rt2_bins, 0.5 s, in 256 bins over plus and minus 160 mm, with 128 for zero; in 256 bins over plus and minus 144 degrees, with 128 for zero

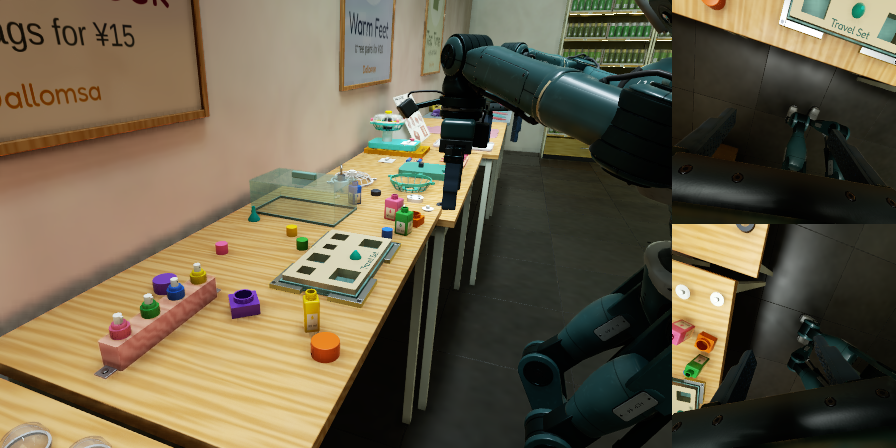R 381 -230 1078, 0 0 -100, -81 -59 0, 70. L 380 332 1075, 0 2 -100, 16 -99 -2, 110. Base. Camera 237 1033 1283, 42 -83 -36, -89 -46 1

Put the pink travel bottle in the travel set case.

0 128 128 128 128 128 128 93 128 128 128 128 128 128 0 185 179 128
